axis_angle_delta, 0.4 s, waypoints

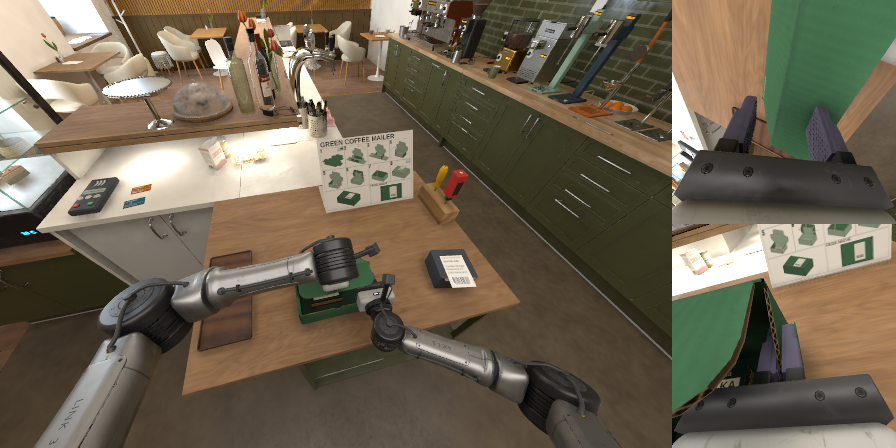R 563 -120 1020, 99 12 -12, 11 -99 -3, 2. L 525 -10 1115, 41 7 -91, -90 -15 -42, 56. Base. Head -4 49. Camera 238 -6 1619, 66 -5 -75, -7 -100 0

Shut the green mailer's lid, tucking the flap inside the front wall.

right position: 0.0 0.0 -0.1; rotation: 0.32 0.95 0.02 0.7; gripper: 2.6
left position: 0.0 0.0 -0.1; rotation: -0.77 -0.44 0.47 0.5
base: 0.0 0.0 0.0
